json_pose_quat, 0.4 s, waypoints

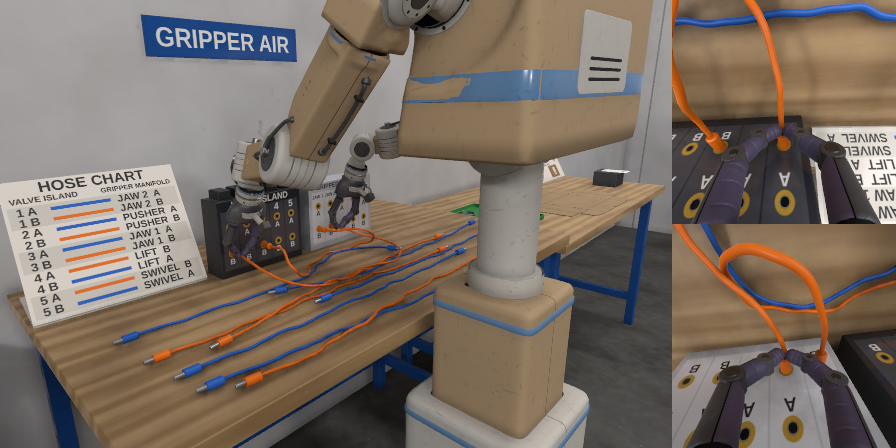R 560 -131 70, 34 6 -94, 11 99 10, 1, tips 0 -8 146, 0 9 146. L 555 198 71, 39 -1 -92, 1 100 0, 1, tips 0 7 148, 0 -10 148. Base. Camera -349 735 416, 70 -66 -27, -69 -72 -3
{"right": {"position": [0.560, -0.131, 0.070], "rotation": [0.170, 0.061, 0.983, 0.041], "gripper": 0.001, "thumb": [0.000, -0.008, 0.146], "index": [0.000, 0.009, 0.146]}, "left": {"position": [0.555, 0.198, 0.071], "rotation": [0.197, 0.007, 0.980, -0.002], "gripper": 0.001, "thumb": [0.000, 0.007, 0.148], "index": [0.000, -0.010, 0.148]}, "base": [0.000, 0.000, 0.000]}

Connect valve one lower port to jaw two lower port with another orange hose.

{"right": {"position": [0.555, -0.130, 0.085], "rotation": [0.168, 0.060, 0.983, 0.041], "gripper": 0.020, "thumb": [0.000, -0.020, 0.146], "index": [0.000, 0.020, 0.147]}, "left": {"position": [0.550, 0.198, 0.087], "rotation": [0.191, 0.003, 0.982, -0.001], "gripper": 0.021, "thumb": [0.000, 0.021, 0.146], "index": [0.000, -0.020, 0.147]}}
